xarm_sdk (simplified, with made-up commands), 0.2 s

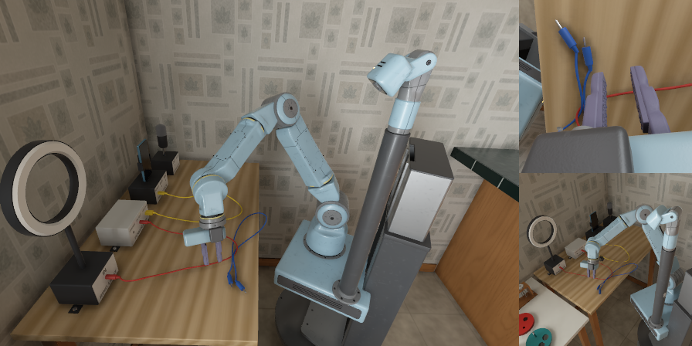R 279 414 85, -27 25 -93, 69 73 -1, 24. Base. Camera -25 825 631, 37 -79 -49, -89 -45 5
arm.set_servo_cartesian([279.2, 414.0, 85.3, -179.6, -21.7, 136.4])
arm.set_gripper_position(281)
base.move(0.0, 0.0, 0.0)

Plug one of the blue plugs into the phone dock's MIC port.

arm.set_servo_cartesian([261.4, 400.3, 77.0, -179.9, -22.3, 145.6])
